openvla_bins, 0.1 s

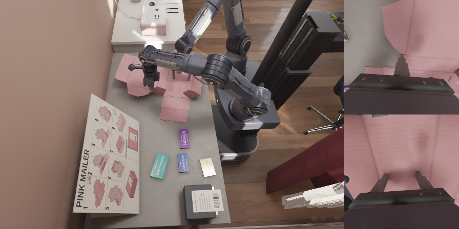R 55 -216 1133, -1 51 86, -99 -13 7, 77. L -109 -142 1026, -3 51 86, 14 -85 51, 0. Base. Camera 878, 1 -51 -86

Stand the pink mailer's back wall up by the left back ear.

128 128 128 128 128 128 180 134 127 125 128 126 129 0 128 128 128
